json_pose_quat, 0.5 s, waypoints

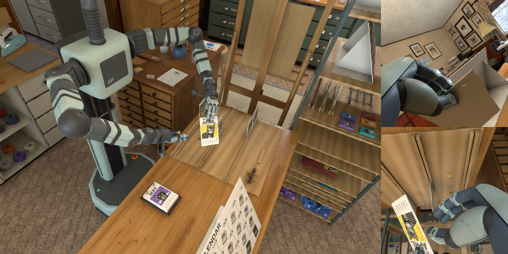R 512 16 238, 67 74 2, -40 39 -83, 14, tips 13 26 105, 20 53 105, 5 53 106, -8 34 55. L 551 143 272, 30 -67 -68, -55 46 -70, 0, tips 13 -34 104, 19 -45 105, 5 -43 105, -8 -36 47. Base. Camera 915 -620 1048, -37 61 -71, 83 55 4
{"right": {"position": [0.512, 0.016, 0.238], "rotation": [0.711, -0.552, 0.432, -0.053], "gripper": 0.014, "thumb": [0.013, 0.026, 0.105], "index": [0.020, 0.053, 0.105], "middle": [0.005, 0.053, 0.106], "ring": [-0.008, 0.034, 0.055]}, "left": {"position": [0.551, 0.143, 0.272], "rotation": [0.020, -0.333, 0.854, -0.400], "gripper": 0.000, "thumb": [0.013, -0.034, 0.104], "index": [0.019, -0.045, 0.105], "middle": [0.005, -0.043, 0.105], "ring": [-0.008, -0.036, 0.047]}, "base": [0.000, 0.000, 0.000]}

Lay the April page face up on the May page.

{"right": {"position": [0.527, 0.071, 0.265], "rotation": [0.701, -0.505, 0.500, -0.060], "thumb": [0.013, 0.025, 0.104], "middle": [0.005, 0.053, 0.105], "ring": [-0.008, 0.033, 0.055]}, "left": {"position": [0.574, 0.118, 0.269], "rotation": [0.033, -0.259, 0.863, -0.433], "thumb": [0.014, -0.048, 0.098], "index": [0.018, -0.038, 0.102], "middle": [0.004, -0.035, 0.101]}}
